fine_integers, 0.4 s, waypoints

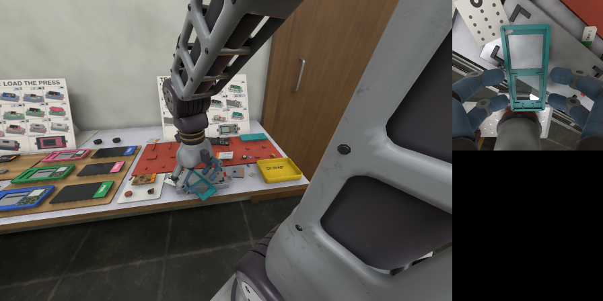R 609 -19 35, 0 0 -100, 7 -100 0, 51, tips 18 -34 133, 18 34 133, -18 33 133, -18 -33 133. Base. Head -41 34. Camera 313 132 368, 63 -54 -56, -66 -76 0
60927,-1855,3522,31360,1079,-7,5111,1829,-3360,13292,1842,3350,13279,-1842,3324,13265,-1842,-3299,13265,0,0,0,-7143,5918

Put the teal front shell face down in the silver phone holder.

60978,-1847,2443,31364,1079,186,4914,1829,-3160,13092,1842,3250,13079,-1842,3224,13065,-1842,-3199,13065,-7,-7,-1,-7135,5926
